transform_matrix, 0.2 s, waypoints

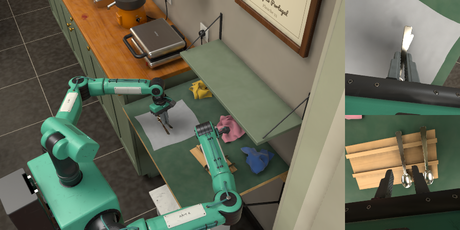R 670 -18 72, 24 -1 -97, -3 -100 0, 36. L 618 310 53, 1 -22 -98, -100 -5 0, 9. Base. Camera -40 -861 1504, 36 59 -72, 83 -56 -5
right matrix: 0.970 -0.032 0.240 0.670 -0.030 -0.999 -0.013 -0.018 0.240 0.005 -0.971 0.072; gripper: 0.036
left matrix: 0.048 -0.999 0.008 0.618 -0.975 -0.049 -0.216 0.310 0.216 0.002 -0.976 0.053; gripper: 0.009
base: 0.000 0.000 0.000

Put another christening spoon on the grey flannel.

right matrix: 0.970 -0.029 0.241 0.681 -0.027 -1.000 -0.013 -0.017 0.241 0.006 -0.971 0.062
left matrix: -0.088 -0.996 -0.023 0.617 -0.972 0.091 -0.216 0.319 0.217 0.003 -0.976 0.051; gripper: 0.005
